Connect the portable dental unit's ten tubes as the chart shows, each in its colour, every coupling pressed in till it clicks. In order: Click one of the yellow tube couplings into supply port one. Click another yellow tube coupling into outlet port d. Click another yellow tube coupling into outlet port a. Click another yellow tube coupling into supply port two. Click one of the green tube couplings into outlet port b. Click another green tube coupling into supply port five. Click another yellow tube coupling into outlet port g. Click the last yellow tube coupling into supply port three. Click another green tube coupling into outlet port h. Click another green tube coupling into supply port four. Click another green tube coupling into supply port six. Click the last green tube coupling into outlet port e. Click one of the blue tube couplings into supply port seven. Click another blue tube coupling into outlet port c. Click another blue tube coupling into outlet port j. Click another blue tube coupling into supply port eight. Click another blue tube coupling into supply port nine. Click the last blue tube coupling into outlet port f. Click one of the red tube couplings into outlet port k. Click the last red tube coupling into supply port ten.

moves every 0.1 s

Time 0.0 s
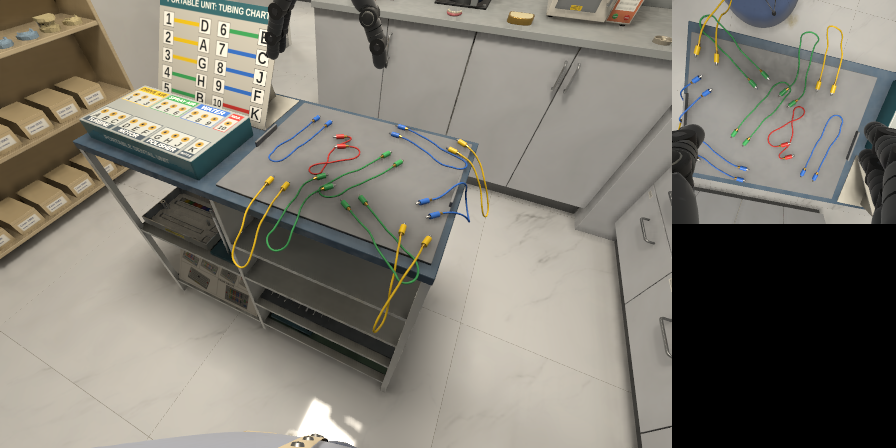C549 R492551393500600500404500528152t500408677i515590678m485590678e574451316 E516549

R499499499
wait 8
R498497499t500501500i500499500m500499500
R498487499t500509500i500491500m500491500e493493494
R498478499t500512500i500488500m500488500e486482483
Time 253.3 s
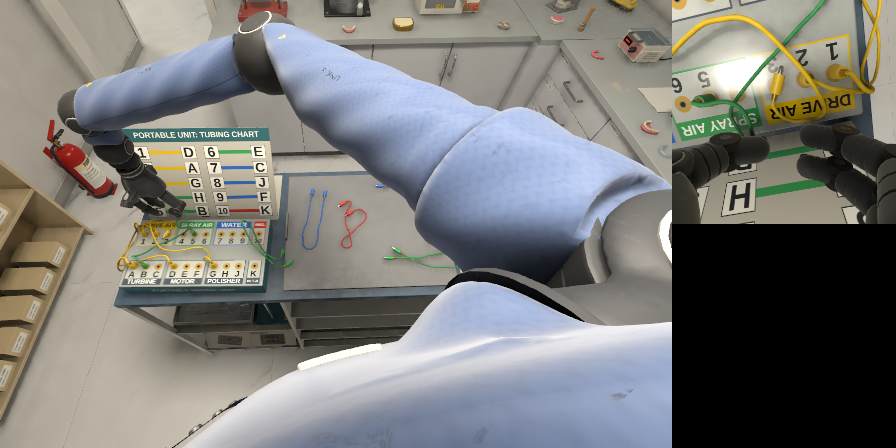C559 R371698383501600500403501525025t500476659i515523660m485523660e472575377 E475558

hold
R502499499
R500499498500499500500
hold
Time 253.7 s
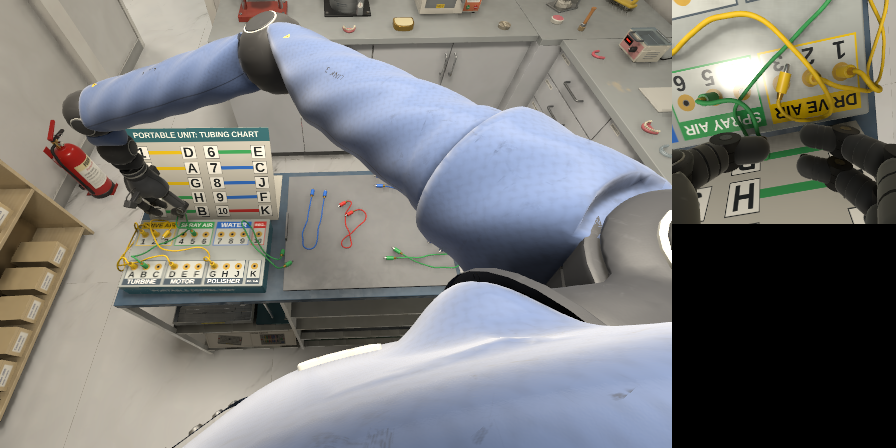C559 R372699383500600500403500524025t500476659i515523660m485523660e473575378 E475558

hold
R500501496500505500500
R500503493500511500500
R500504490500515500500e499508497
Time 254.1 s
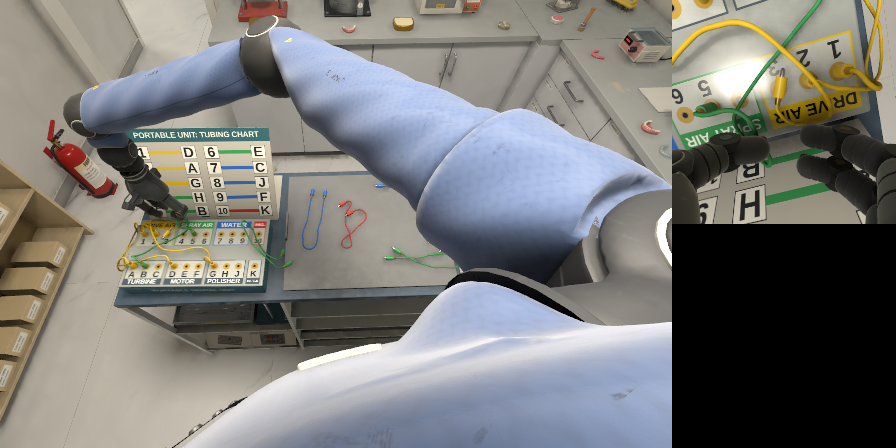C559 R372700382500600500406500535025t500476659i515523660m485523660e474577378 E475558

R500505487500517500500
R500506487501518500500
R500507487501518500500
R501507488500517500500
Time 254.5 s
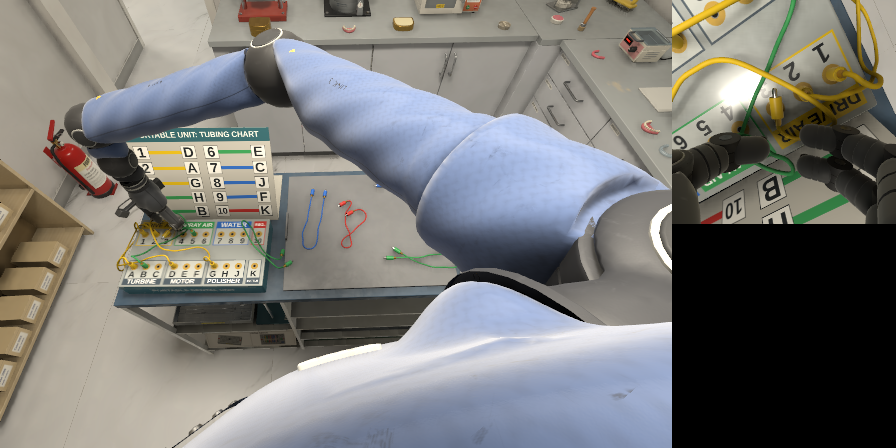C559 R372703376500600500419500559025t500476659i515523660m485523660e474581377 E475558

R501508489500515500500
R500510493500510500500
R499511496
R500509498
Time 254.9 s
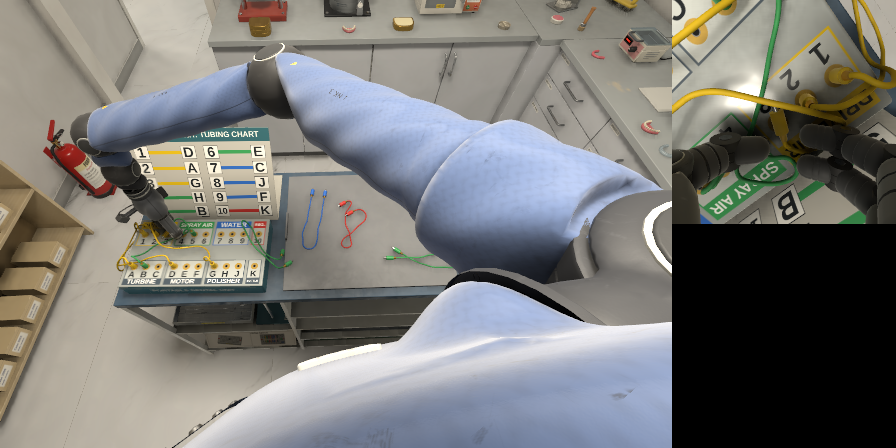C559 R372708374500600500427500568025t500476659i515523660m485523660e474586375 E475558

R500505498
R500502499
hold
Rt500501500
hold
Rt500504500i500496500m500497501
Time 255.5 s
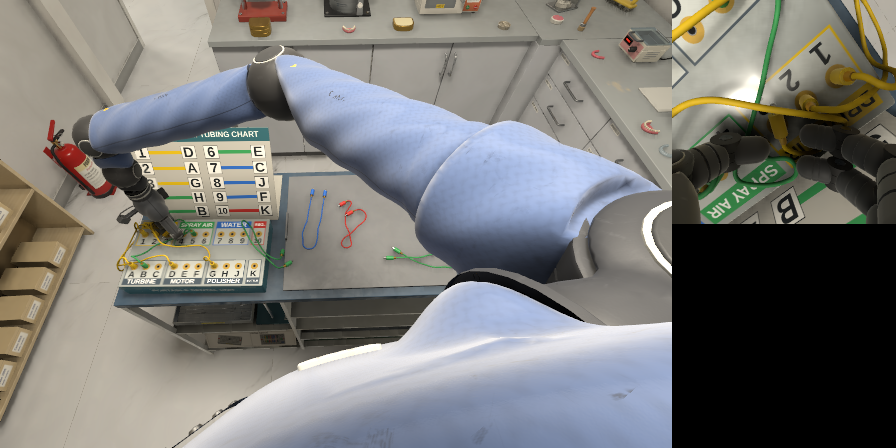C559 R372708375500600500427500568024t500476659i515523660m485523659e474587375 E475558

Rt500505500i500495500m500496501
R500499498m500500501
R501499498t500504500i500495500m500501501
Rt500503500i500495500
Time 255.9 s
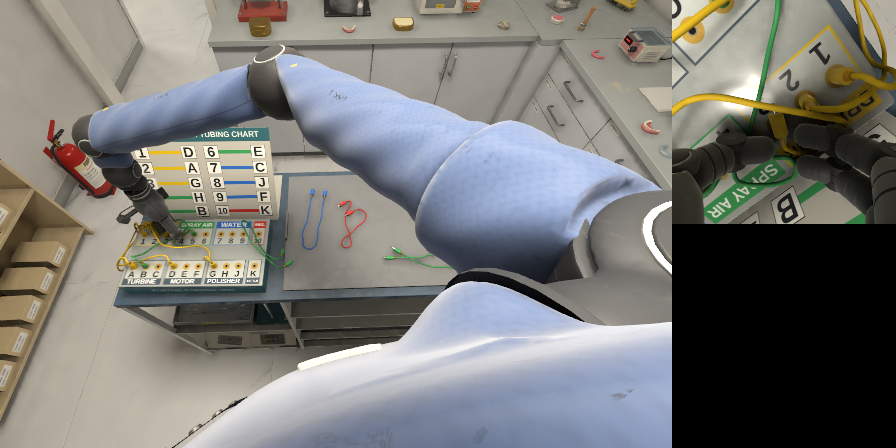C559 R372708374500600500427500568016t500481659i515517660m485523660e474587375 E475558

Rt500503500i500495500
Rt500503500i500495500
Rt500503500i500495500
Rt500503499i500495500
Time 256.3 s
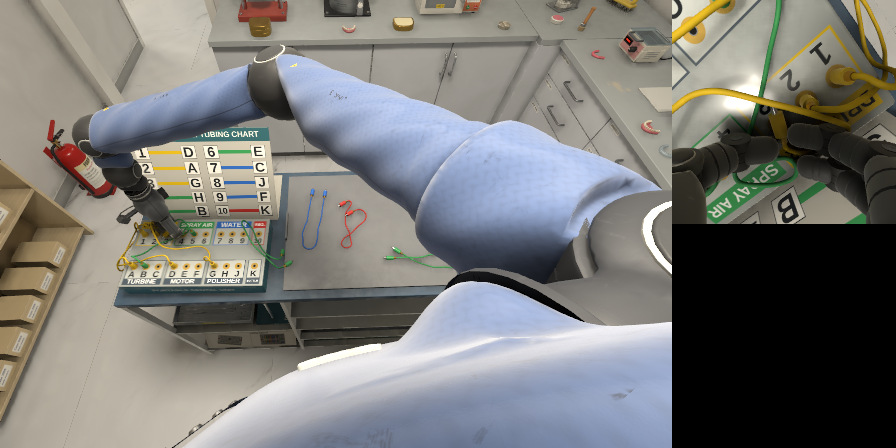C559 R372708374500600500427500568010t500484659i515511660m485523660e475587375 E475558

Rt500504499i500495500
Rt500503500i500498500
Rt500500499i500498499m500498500
Rt500502498i500497498m500497499
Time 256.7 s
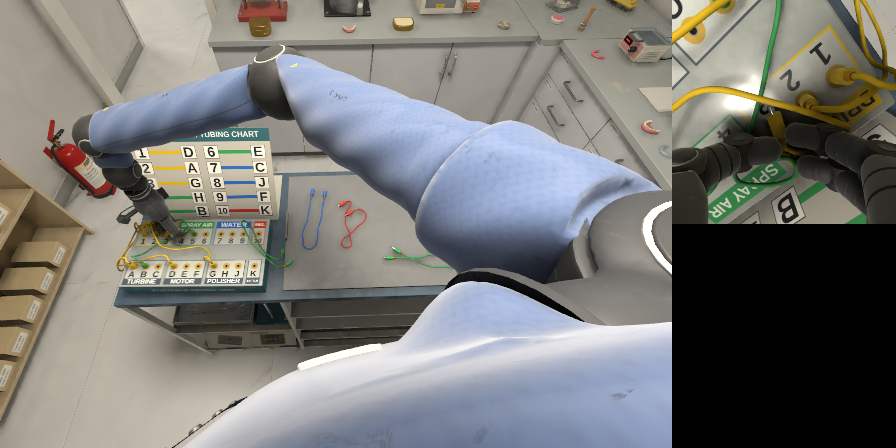C559 R372708374500600500427500568008t500486658i515510660m485523660e474587375 E475558

R500498499i500496498m500496499
R500496498t500503498
R500492499i500496498m500496499
R500488499m500498500
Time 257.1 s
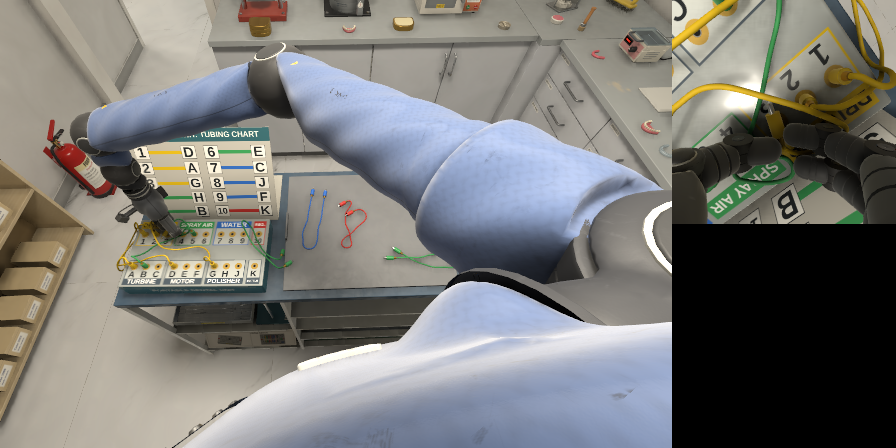C559 R372706374500600500427500568006t500486658i515508660m485520659e475586376 E475558

R500484499t500502499i500498499m500499500e499489502
R500482498
R500482499i500497499
R500486499
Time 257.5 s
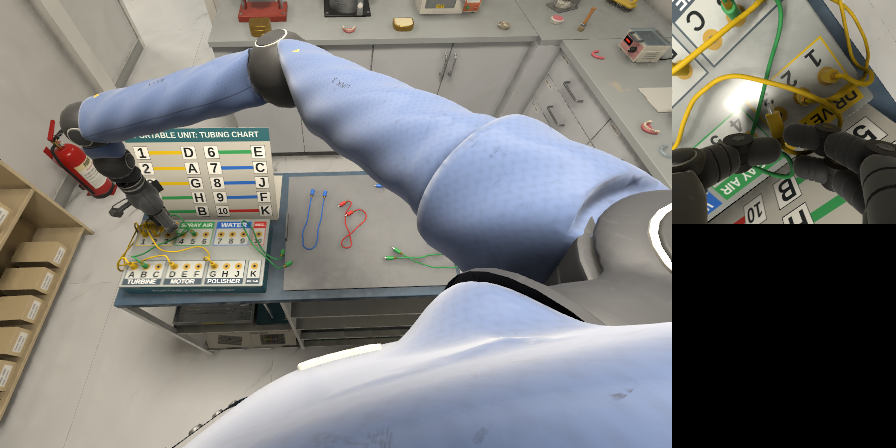C559 R372699374499600500427500568005t500486658i515508660m485519659e476582378 E475558

R500492499
R500497499
hold
hold
hold
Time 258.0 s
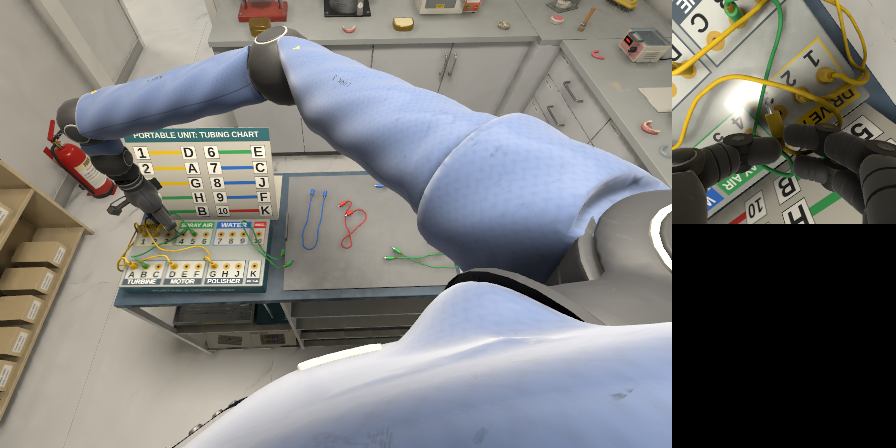C559 R372698374500600500427500568005t500486658i515508660m485519659e476581378 E475558

R497488497500497501500e496488501
R494476496499492502500e497474504
R491469495497485505500t500503499e503472508
R489467493496478508500
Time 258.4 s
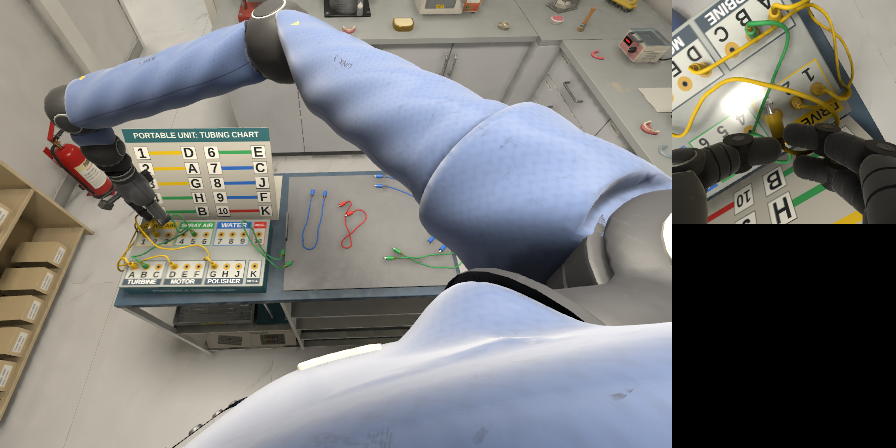C559 R369688373495600497416497554005t500486658i515508660m485519659e476571380 E475558

R486464492497472511500
R483462491497470513500m500499500
R482463490498470513500e514481510
R480463489499470514500t500502499i500498499m500499500e510480508
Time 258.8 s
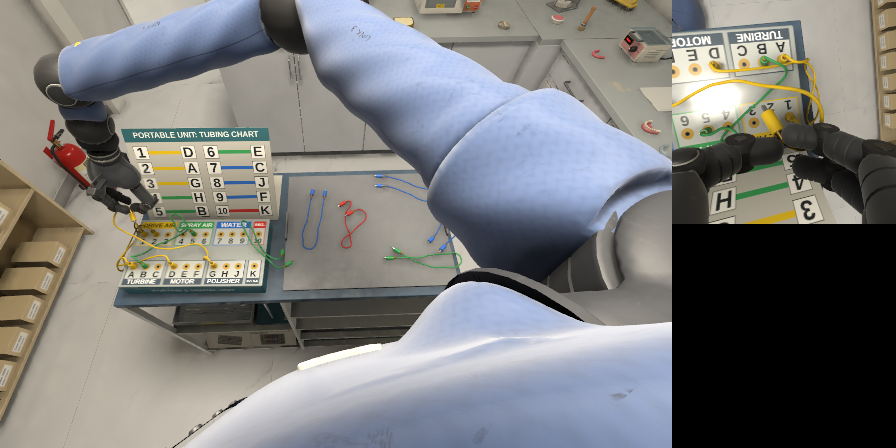C559 R361672369479597488403481512003t500488658i515507659m485519659e483561386 E475558

R479464489500470515500i500497499m500499500
R478464489501471516500t500503499m500498500
R479465488502471516500t500503498i500496499
R481467489504472517500t500504498m500498500
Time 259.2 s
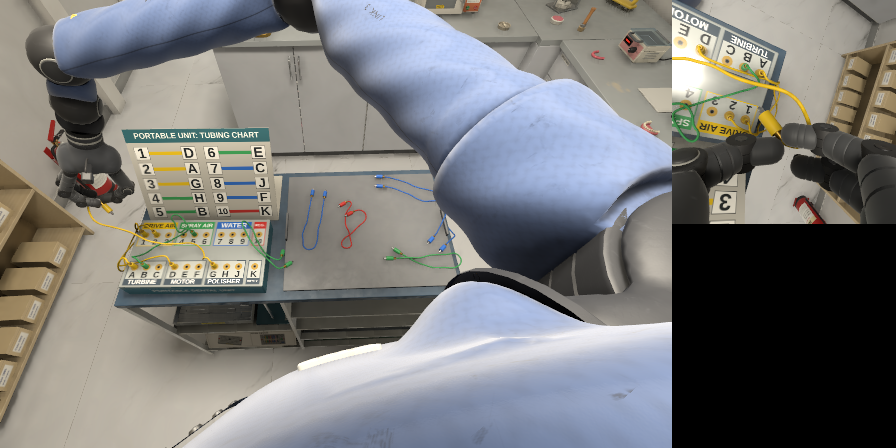C559 R351657364465591479414460469001t500489658i515506660m485517659e488555389 E475558

R491488492505473518500e517498509
R503511496506473518500t500502499i500497499e525513511
R513526502507473519500t500502499
R519534504507474520500e539538512
